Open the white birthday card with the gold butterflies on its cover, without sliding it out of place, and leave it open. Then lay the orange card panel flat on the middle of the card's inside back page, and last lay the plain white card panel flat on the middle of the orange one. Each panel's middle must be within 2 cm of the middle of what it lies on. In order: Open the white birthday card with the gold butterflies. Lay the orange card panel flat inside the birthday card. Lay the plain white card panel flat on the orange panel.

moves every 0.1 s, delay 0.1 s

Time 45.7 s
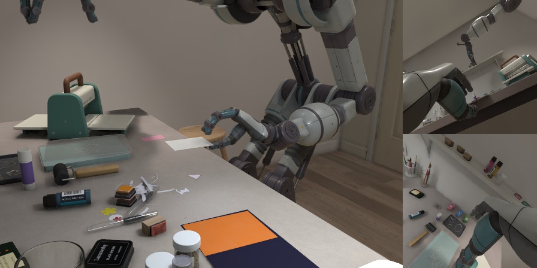C517 R413501488500600501420500441119t521486652i530630654m506630655e416463617 L503587519415537463531593521037t521472653i530415654m506415655e647576611

L486502494t500498500i500501500
L492500497t500495499i500503499m500502499
Lt500498500i500501500m499500500
hold
Lm500499500
Lm500501500
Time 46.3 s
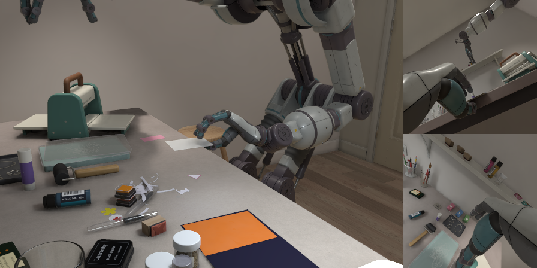C517 R413501488500600501419500441119t521486652i530630654m506630655e416463617 L498588517415538463532592521030t522467653i529417654m505417654e642580607

L500499500t500496500i500503500m500504500
L501498500500500501500t500494500i500504500m500505500
L501497500i500504500m500505500
L500497501t500495500i500504500m500505500
L500497501t500495500i500504500m500505500
L501497500t500495500i500505500m500505500
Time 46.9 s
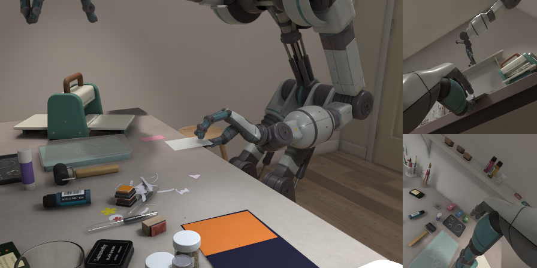C517 R413501488500600501419500441119t521486652i530630654m506630655e416463617 L498586517415537463531593521017t522460653i529423654m505424654e643580607

L501497500t500495500i500505500m500505500
L501497501t500495500i500505500m500505500
L500497501t500495500i500505500m500505500
L500497501t499495500i500505500m500505500
L500497500t499495500i500505500m500505500
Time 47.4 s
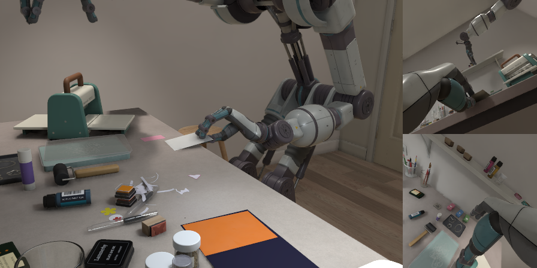C517 R413501488500600501419500441119t521486652i530630654m506630655e416463617 L498585517415537463531593521001t522453654i529430655m505432655e643580607

Lt500499499i500501499m500501499
L500497500t501495498i500502499
L499493499t501492497i500504498m501501499
L496485498t501491497i500505498m501502499
L493476497i500505498m500503499
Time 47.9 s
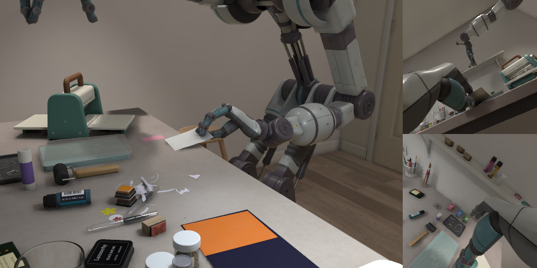C517 R413501488500600501419500441119t521486652i530630654m506630655e416463617 L498582517415537463531593521000t522450653i530433654m506433654e644580606

L492471497
L493470497
L495476497m501503499
L496484498
L498492500
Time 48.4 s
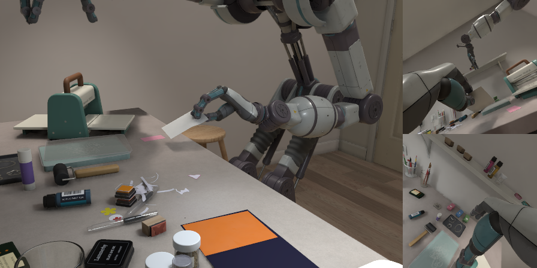C517 R413501488500600501419500441119t521486652i530630654m506630655e416463617 L494568516415537463532593521000t522449653i530433654m506433654e647582596

L499497500
hold
L500500500
hold
L501500497
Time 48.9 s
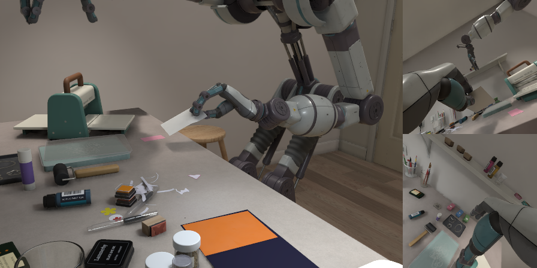C517 R413501488500600501419500441119t521486652i530630654m506630655e416463617 L494567516415537463531593521000t522449653i530433654m506433654e647582595

L502500492
L504500483
L506499473
L508499463500500499500
L510499456499500498500
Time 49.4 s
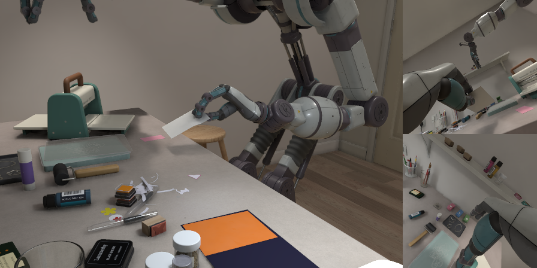C517 R413501488500600501419500441119t521486652i530630654m506630655e416463617 L496566506415537463531593521000t522449653i530433654m506433654e648583588

L511498451
L512498450499500499500
L512499450499499499500
L511499450499499498500
L511498451t501493498m500504498
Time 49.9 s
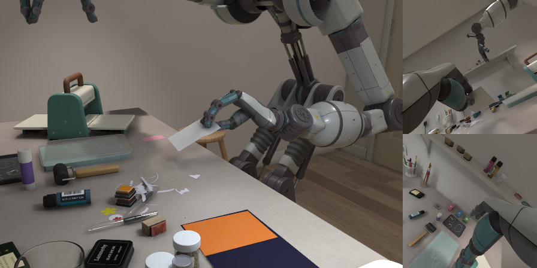C517 R413501488500600501420500441119t521486652i530630654m506630655e416463617 L502565479416539463534592519000t522449653i530433654m506433654e654581563

L512498451499499498500
L512498450
L511499450e501491466
L511499451499500498500e500491467
L511498450e500489468
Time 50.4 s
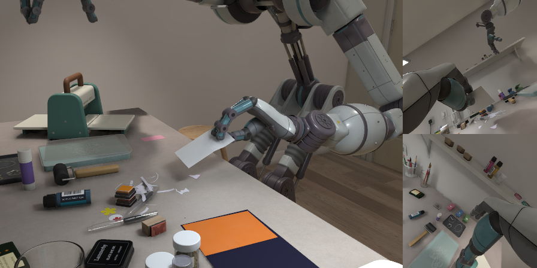C517 R413501488500600501419500441119t521486652i530630654m506630655e416463617 L508564452417540463536591518000t522449653i530433654m506434654e657576541

L511498450499499499500e499488467
L512498450499499499500e499487468
L512499451499499498500e498487469
L511498451499499498500e496487469
L511499450e494487469
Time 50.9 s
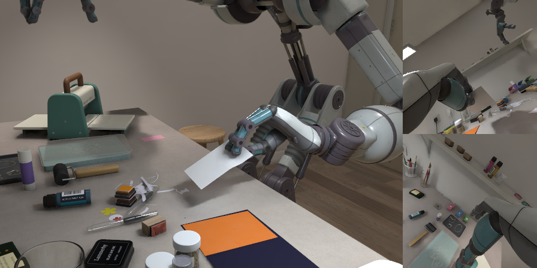C517 R413501488500600501419500441119t521486652i530630654m506630655e416463617 L515563425418542462539591517000t522449653i530433654m506434654e656569523

L511499450499500498500e493486469
L509501454
L505504458500499498500
L498511467500499497500
L491517478501499497500
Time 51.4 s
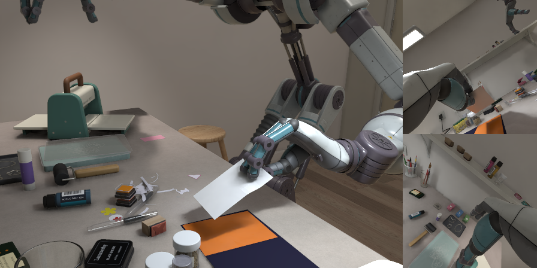C517 R413501488500600501419500441119t521486652i530630654m506630655e416463617 L519564399419544461541590516000t522449653i530433654m506434654e651562506

L490517487501499498500
L492513494500499498500
L496507499
L499502500
hold
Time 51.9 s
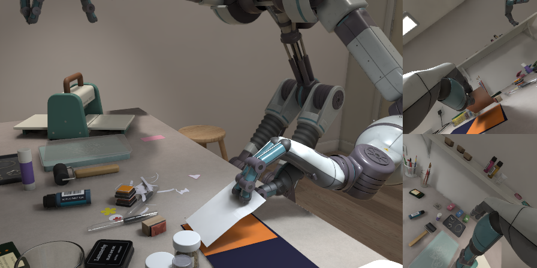C517 R413501488500600501419500441119t521486652i530630654m506630655e416463617 L516571394421547461544588517000t522449653i530433654m506434654e645562501

hold
L500505501
L500510502500501499500
L501513502501501498500
L503513502501500497500
L504513502501500496500
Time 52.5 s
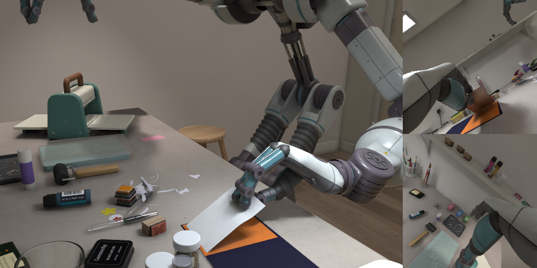C517 R413501488500600501419500441119t521486652i530630654m506630655e416463617 L516575395421548462545588517000t522449653i530433654m506434654e645563502

L505511502502500495500
L504510502502500495500
L503508502502500496500
L502505501
hold
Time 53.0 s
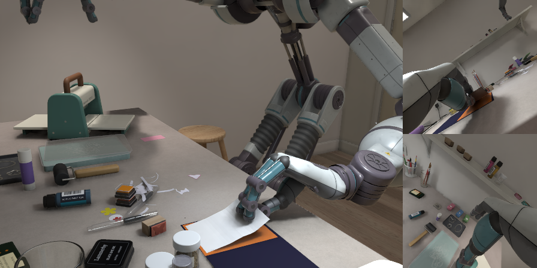C517 R413501488500600501419500441119t521486652i530630654m506630655e416463617 L518581396425555463552583519000t522450653i530433654m506434654e649559500

hold
hold
L499498499t501496499i500502499m500502499
L498497499t500501500i500501500m500501500
L498497499501499499500i500499500m500499500
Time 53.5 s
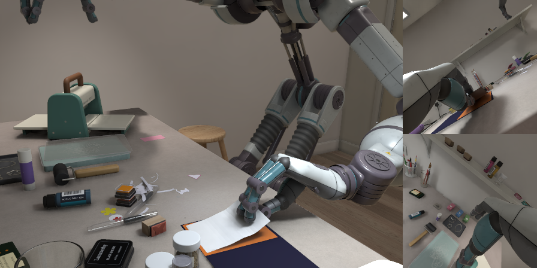C517 R413501488500600501419500441119t521486652i530630654m506630655e416463617 L518581396426556463552583520000t522450653i530432654m506434654e649558500

L498497499502498497500
L497496499504497494500t500500499i500499500m500498500
L497496499506495493500t500501500i500498500m500498500
L497496499507493491500t500505500i500495500m500494500
L496497499507493490500t500510500i500491500m500491500
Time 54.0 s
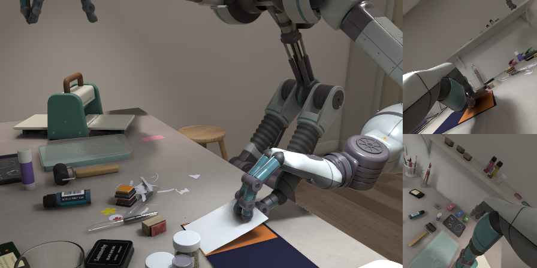C517 R413501488500600501419500441119t521486652i530630654m506630655e416463617 L517580395433565463558576529002t522453653i530430654m506431654e653550494

L496496497507493490500t500512500i500489500m500489500
L496498497508493490500t500512500i500488500m500489500
L495498497508493490500t500511500i500488500m500489500
L496498497508493489500t500511500i500489500m500489500
L497498496507493490500t500511500i500489500m500489500
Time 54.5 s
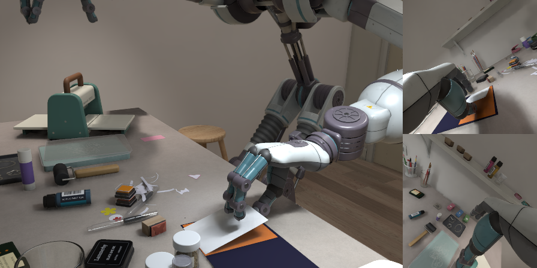C517 R413501488500600501419500441119t521486652i530630654m506630655e416463617 L515579394452581466565559548036t522469653i530413654m506414654e656524478

L499498496506494491500t500511500i500489500m500489500
L499500498505496493500t500511500i500489500m500489500
L499499498504497495500t500511500i500491500m500490500
L501499500t500509500
L503499501t499508500i500498500
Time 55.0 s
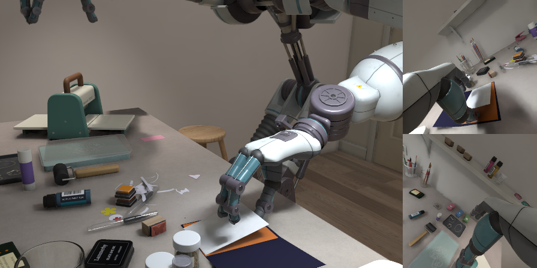C517 R413501488500600501420500441119t521486652i530630654m506630655e416463617 L515579392466589470567545559068t522485653i530396654m506397654e651506468

L506499502t499506500
L507499502
L509499502
L510498502
L508497502t500499500
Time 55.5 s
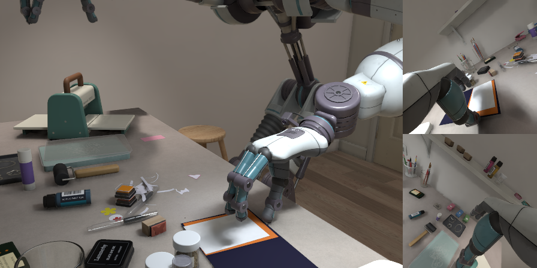C517 R413501488500600501419500441119t521486652i530630654m506630655e416463617 L519578393466589470567545559075t521491653i530396654m506396654e653503468

L505496502t500497500
L503498501
hold
hold
hold
L504496501t500503500i500497500m500497500
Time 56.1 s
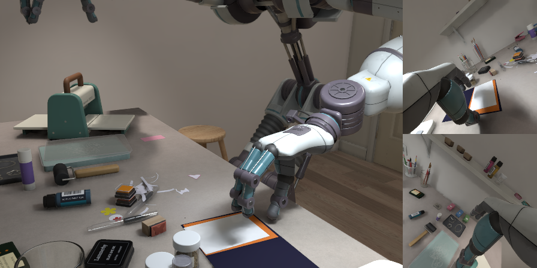C517 R413501488500600501420500441119t521486652i530630654m506630655e416463617 L521577394466589470567545559073t521489653i530396654m506396654e655499469

L508492503t500507500i500493500m500493500
L515484506t500510500i500490500m500490500
L520478509t500511500i500490500m500489500
Re500500499 L524472511t500510500i500491500m500490500e502427499
L526469513e502426504
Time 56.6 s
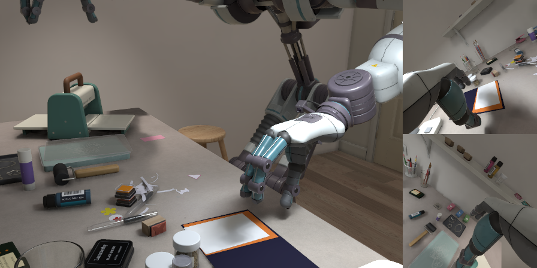C517 R413501488500600501419500441119t521486652i530630654m506630655e416463617 L527571396466589470567546559093t521498653i530385654m506385654e658484469

L527468511e505438510
L526475511e508455513
L520480507e508469512
L513488505e507484509
L506495503e505494505
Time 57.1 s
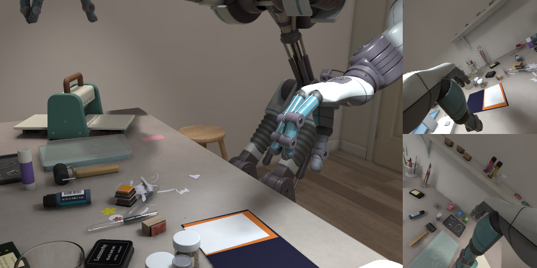C517 R413501488500600500420500441119t521486652i530630654m506630655e416463617 L540556402466589470567546559105t521505653i530380654m506379654e661455473

L501498500
hold
hold
hold
hold
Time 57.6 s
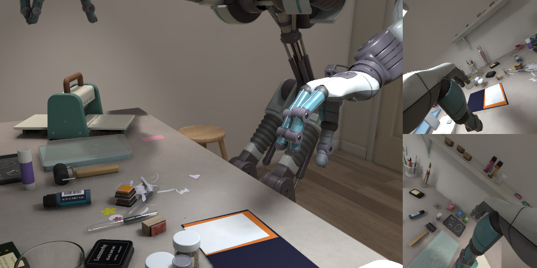C517 R413501488500600501420501441119t521486652i530630654m506630655e416464617 L542555403466589470567545559105t521505653i530380654m506379654e662453475

hold
hold
hold
hold
hold
